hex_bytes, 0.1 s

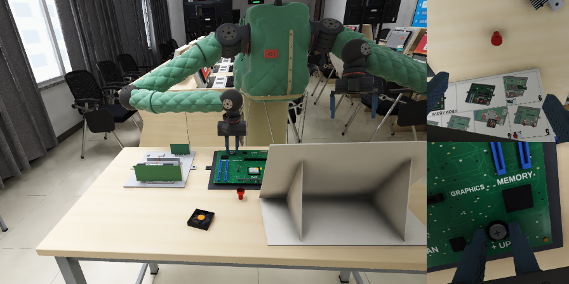R 53 490 950, 0 100 0, -100 0 9, 26. L 454 316 832, -7 92 -39, 89 -12 -44, 110. Base. Camera 1325, -2 43 90, 100 5 0

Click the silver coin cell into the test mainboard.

800800800800800800FFB800800800800800800000800800800
